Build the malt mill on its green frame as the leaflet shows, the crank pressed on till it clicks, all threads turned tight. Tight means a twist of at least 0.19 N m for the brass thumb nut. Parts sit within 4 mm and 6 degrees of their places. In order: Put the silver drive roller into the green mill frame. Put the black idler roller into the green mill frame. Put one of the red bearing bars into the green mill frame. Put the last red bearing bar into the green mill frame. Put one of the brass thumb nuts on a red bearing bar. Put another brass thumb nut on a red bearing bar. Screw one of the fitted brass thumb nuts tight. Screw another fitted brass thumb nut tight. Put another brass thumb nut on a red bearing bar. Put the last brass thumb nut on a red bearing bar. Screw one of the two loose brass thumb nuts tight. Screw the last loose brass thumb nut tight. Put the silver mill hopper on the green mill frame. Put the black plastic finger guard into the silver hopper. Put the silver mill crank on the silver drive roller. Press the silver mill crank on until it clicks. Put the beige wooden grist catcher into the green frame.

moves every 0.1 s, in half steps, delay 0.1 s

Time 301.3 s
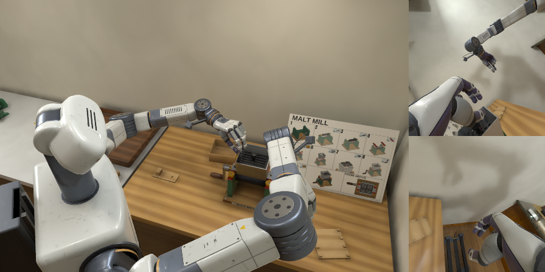C538 R557686393500600500544500410035t515522625i524572625m506572626r490541566l479539560e527623337 L522692470545571445455571555020t515471624i524436626m506435625r490460566l478461560e413683501

hold
hold
hold
hold
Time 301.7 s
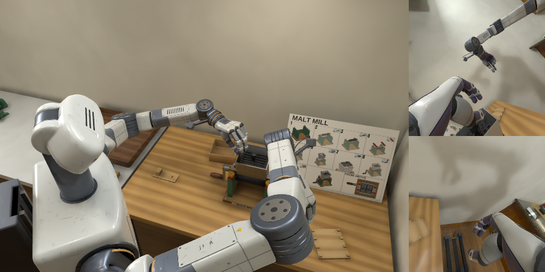C538 R557686393500600500544500410035t515522625i524572625m506572626r490541566l479539560e527623337 L523692470545571445455571555020t515471624i524436626m506435625r490460566l478461560e413683501

hold
hold
hold
hold
L492500521503494503500t500505500i500495500m500496500
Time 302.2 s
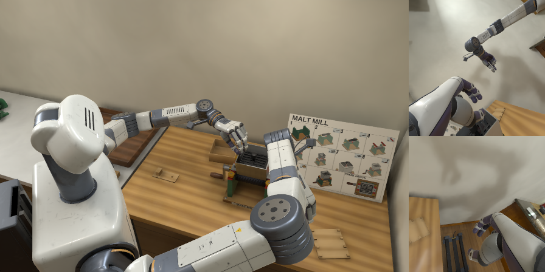C538 R557686393500600500544500410035t515522625i524572625m506572626r490541566l479539560e526623337 L523692470545571445455571555020t515471624i524436626m506435625r490460566l478461560e413683501

L485498545507488506500t500506500i500494500m500494500
L474498576509482511500
L465500596513476514500
L460508613514472517500e449454516
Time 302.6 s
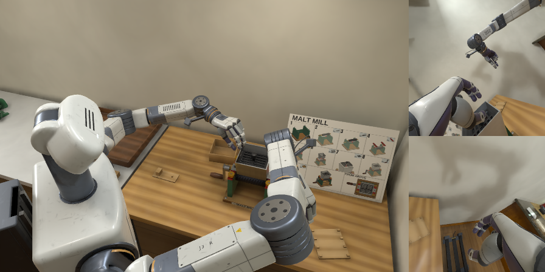C538 R557686393500600500544500410035t515522625i524572625m506572626r490541566l479539560e526623337 L519692481545576453446565553031t515476624i524430626m506430625r490460566l478461560e406677504

L459520619514472517500e455458512
L461538618513472519500e464466508
L465556611513472519500
L468576601512474516500
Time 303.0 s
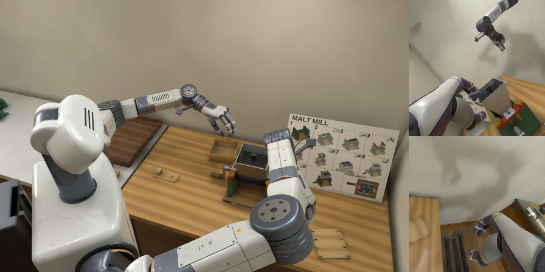C538 R557686393500600500544500410035t515522625i524572625m506572626r490541566l479539560e526623337 L511698506543585470429553546032t515476624i524430626m506430625r490460566l478461560e398670506

L470590593510478515500
L473600586508480515500
L474602580508480515500
L477596570506482514500
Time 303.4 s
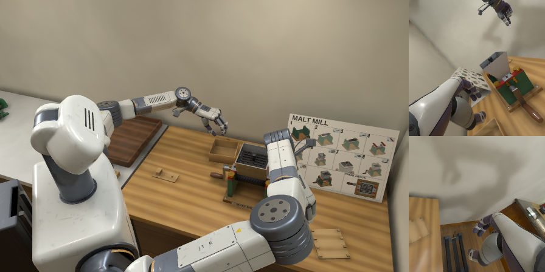C538 R557686393500600500544500410035t515522625i524572625m506572626r490541566l479539560e526623337 L504717525538591482417542537032t515476624i524430626m506430625r490460566l478461560e399674505

L479586565507484512500
L482570553505486510500
L485558544506488508500e521512498
L491540531503492505500
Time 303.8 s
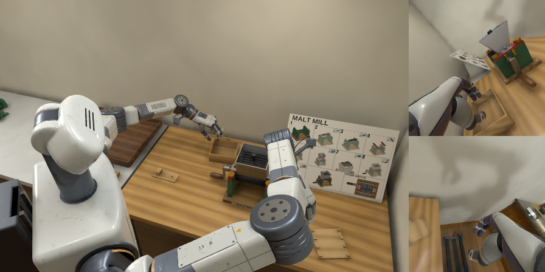C538 R557686393500600500544500410035t515522625i524572625m506572626r490541566l479539560e526623337 L500734538532594489410533529032t515476624i524430626m506430625r490460566l478461560e404679503

L494526521503494503500
L497514510
hold
hold
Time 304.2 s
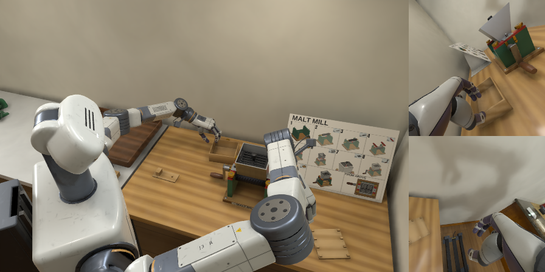C538 R557686393500600500544500410035t515522625i524572625m506572626r490541566l479539560e526623337 L498739542530595491409531526032t515476624i524430626m506430625r490460566l478461560e405680503

hold
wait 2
L502498499
hold
hold
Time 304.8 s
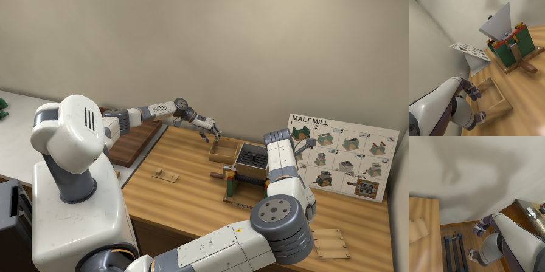C538 R557686393500600500544500410035t515522625i524572625m506572626r490541566l479539560e526623337 L499739542530595492409531526032t515476624i524430626m506430625r490460566l478461560e405680503

hold
L500518500t500495499i500503499m500502499
L500536500499500502500t501483496i499509498m500508498r500499498l500500498
L502550501t500493499i500504499m500503499r500499500l501500500
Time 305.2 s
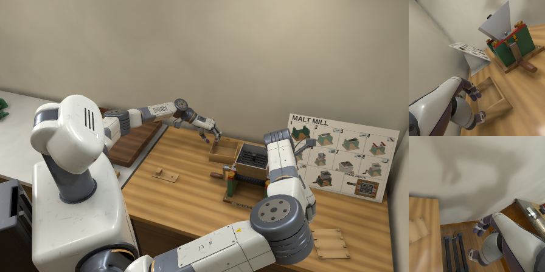C538 R557686393500600500544500410035t515522625i524572625m506572626r490541566l479539560e526623337 L499742542530595492409531526023t516470623i523433625m506432624r490460566l478461559e407682502

L502550501t501483495i499508498m499508497r500500498l501499498
L500540500t499509502i501497501m500498501r500500501l500500501
L498528499l500500501
L500516500
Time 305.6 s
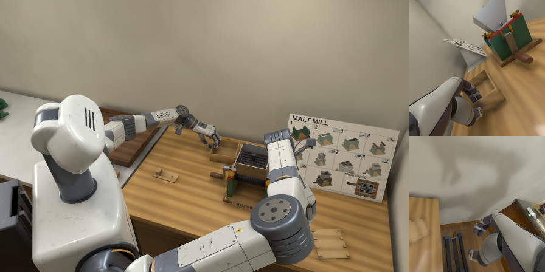C538 R557686393500600500544500410035t515522625i524572625m506572626r490541566l479539560e526623337 L499750542529595491408531526019t515469623i524435625m506434624r490460565l479461559e411686500

L500506500
Li500499500
hold
Lt500495500i500504500m500504500
Lt500495500
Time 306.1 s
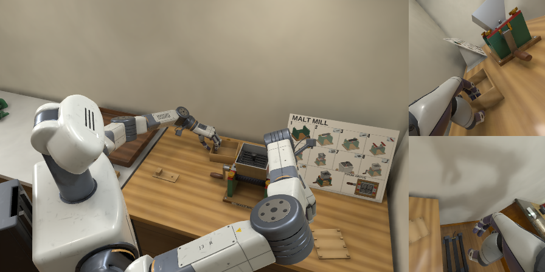C538 R557686393500600500544500410035t515522625i524572625m506572626r490541566l479539560e526623337 L499751542529595491408531526026t515474624i524433625m506433625r490459566l479461559e411686500

Li500504500m500504500
Lt500496500i500504500m500504500
Li500504500m500504500
Lt500497500i500504500m500504500
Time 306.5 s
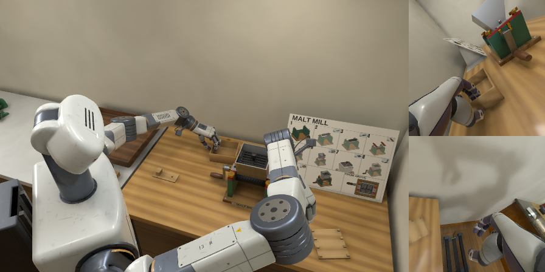C538 R557686393500600500544500410035t515522625i524572625m506572626r490541566l479539560e526623337 L499751542529595491408530526014t515468624i524439625m506439625r490459566l479461559e411686500

Lt500496500i500505500m500504500
Li500505500m500504500
Lt500496500i500505500m500504500
Lt500496500i500506500m500505500
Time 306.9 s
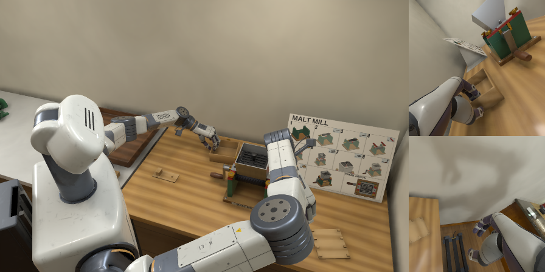C538 R557686393500600500544500410035t515522625i524572625m506572626r490541566l479539560e526623337 L499751542529595491408530526005t515464624i524444626m506443625r490459566l479461559e411686500

Lt500498500i500501500m500505500
Lt500497499i499502499m500501499
Lt501490496i498505497m499503497r500500498l500500498
Lt502483494i498508497m499506496r500500497
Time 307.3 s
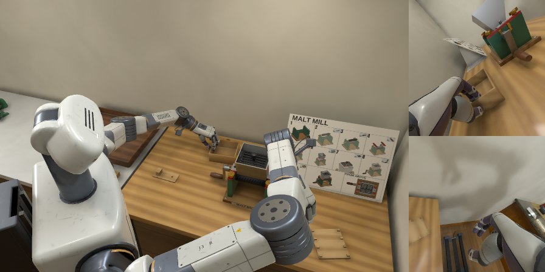C538 R557686393500600500544500410035t515522625i524572625m506572626r490541566l479539560e526623337 L499751542529595491408530526003t515463624i524446626m507445625r490459566l479461559e411686500

Lt502483493i498509496m499507496l501500497
Lt502484494r500500497
Lm500508496r500500497l501499497
hold
Lr500500497l500500498
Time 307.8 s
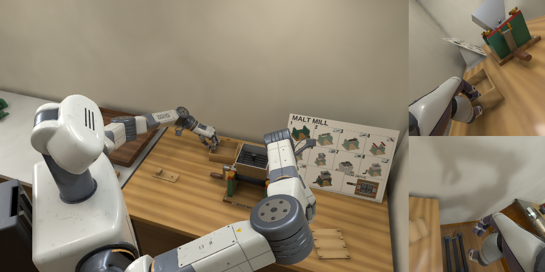C538 R557686393500600500544500410035t515522625i524572625m506572626r490541566l479539560e526623337 L499751542529595491408530526000t515461624i524446625m507446625r490460561l479460555e411686500

L500496500l500500498
L500480500500498500500r500499497l500500498
L498462499500496500500
L495448494500488500500l500499498
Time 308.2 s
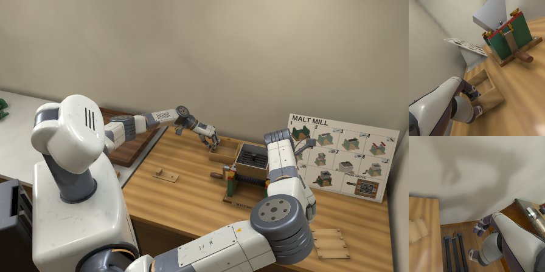C538 R557686393500600500544500410035t515522625i524572625m506572626r490541566l479539560e526623337 L499748542529595492408530525001t515461624i524446625m507445625r490459558l479460553e409684501

L496440486501478498500r499499498e428452518
L494436477501468498500
L491438472500460500500
L492448471498462499500
